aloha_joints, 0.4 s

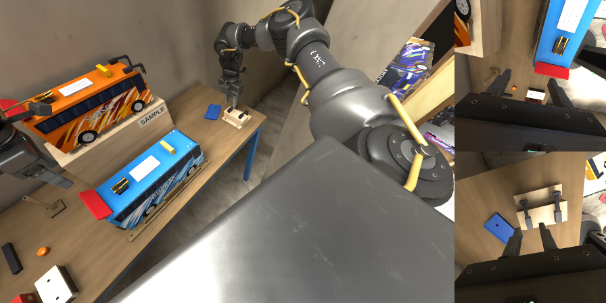R joints 98 36 -127 60 -65 21 13, 616 -454 95, -1 0 -100, -97 -24 1, 36. L joints 123 22 -116 108 -68 25 -82, 500 170 271, 0 0 -100, -97 -24 0, 76. Torso joints 727. Base. Camera 107 -44 631, 45 -34 -83, -61 -79 0
[2.144, 0.382, -2.031, 1.892, -1.181, 0.428, -1.427, 0.69, 1.713, 0.631, -2.221, 1.054, -1.130, 0.371, 0.224, 0.33, 0.727, 0.000, 0.000, 0.000]

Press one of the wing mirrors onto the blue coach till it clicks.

[2.147, 0.381, -2.030, 1.890, -1.183, 0.432, -1.429, 0.69, 1.682, 0.639, -2.160, 1.037, -1.158, 0.333, 0.198, 0.33, 0.725, 0.000, 0.000, 0.000]
